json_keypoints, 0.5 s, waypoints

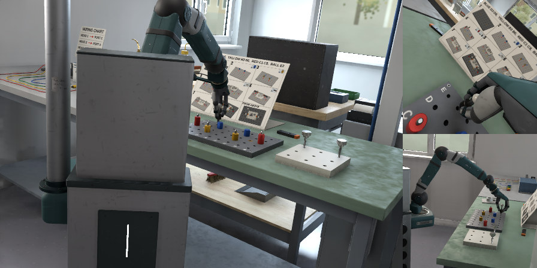R 560 -281 913, 0 0 -100, 86 -51 0, 14, tips 15 32 124, 21 62 125, 4 61 125. Base. Camera -976 -55 1272, 96 -10 -28, -8 -99 9
{"arm": {"points": [559.8, -280.9, 1032.7, 544.8, -272.5, 912.6, 574.5, -290.1, 912.7], "thumb": [15.3, 31.7, 123.9], "index": [21.0, 61.6, 125.1], "middle": [4.2, 60.8, 124.9]}, "base": [0.0, 0.0, 0.000]}

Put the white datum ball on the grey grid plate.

{"arm": {"points": [561.6, -279.5, 1026.8, 553.1, -274.6, 906.8, 570.4, -284.9, 906.9], "thumb": [16.7, 45.5, 119.9], "index": [20.3, 52.0, 122.1], "middle": [4.4, 56.0, 122.9]}, "base": [0.3, 0.0, 0.000]}
